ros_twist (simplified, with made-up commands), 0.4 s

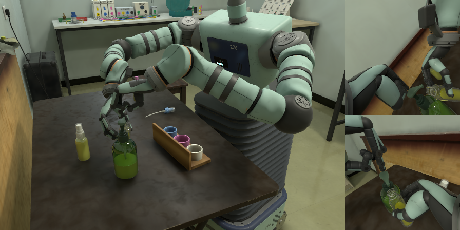R 634 39 842, -19 70 -69, 97 2 -24, 25, tips 11 19 104, 18 56 106, 3 57 106. L 659 84 920, 29 -17 -94, -82 47 -34, 0, tips 18 -37 68, 14 -40 105, 5 -37 63. Base. Camera 971 662 1235, -57 -69 -44, -77 64 -1

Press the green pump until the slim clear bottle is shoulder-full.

right_twist: {linear: {x: 0.004, y: 0.001, z: 0.001}, angular: {x: 0.00, y: 0.00, z: 0.00}}
right_gripper: {position: 0.010}
right_thumb: {thumb_x: 0.000, thumb_y: 0.000, thumb_z: 0.000}
right_index: {index_x: 0.000, index_y: 0.000, index_z: 0.000}
right_middle: {middle_x: 0.000, middle_y: 0.000, middle_z: 0.000}
left_twist: {linear: {x: 0.002, y: 0.000, z: -0.025}, angular: {x: 0.00, y: 0.00, z: 0.00}}
left_gripper: {position: 0.000}
left_thumb: {thumb_x: 0.000, thumb_y: 0.000, thumb_z: 0.000}
left_index: {index_x: 0.000, index_y: 0.000, index_z: 0.000}
left_middle: {middle_x: 0.000, middle_y: 0.000, middle_z: 0.000}
cmd_vel: {linear: {x: 0.000, y: 0.000}, angular: {z: 0.000}}
